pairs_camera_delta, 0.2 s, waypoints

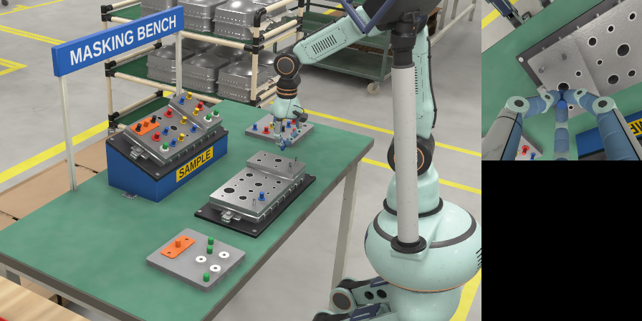R 128 -56 1854, -3 88 47, -100 -3 -2, 7, tips 0 -11 146, 10 5 147, -11 6 146. Base. Camera 949, 4 -88 -46

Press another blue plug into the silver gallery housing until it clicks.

position x=-9 y=+32 z=-39 rotation rx=-0.6 ry=-0.8 rz=-0.5 grip=-7 thumb thumb_x=+0 thumb_y=+8 thumb_z=-4 index index_x=-11 index_y=-5 index_z=-6 middle middle_x=+10 middle_y=-6 middle_z=-6 | base forward=+0 left=+0 turn_left=+0.0
